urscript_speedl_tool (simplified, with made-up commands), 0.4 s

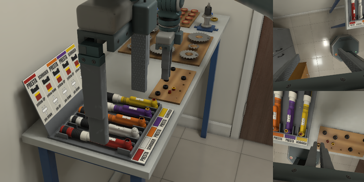R 103 583 1044, 0 100 1, 32 -1 95, 10. L -20 290 426, 0 100 0, 38 0 92, 128. Base. Camera 1542, 0 53 85, 100 -1 0

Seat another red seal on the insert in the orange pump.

right: speedl(in_tool([0.029, -0.219, 0.000, 0.01, 0.00, 0.08]), a=5)
right: rq_move(255)
left: speedl(in_tool([0.000, 0.000, 0.000, 0.00, 0.00, 0.00]), a=5)
left: rq_move(0)
set_base([0.000, 0.000, 0.000])
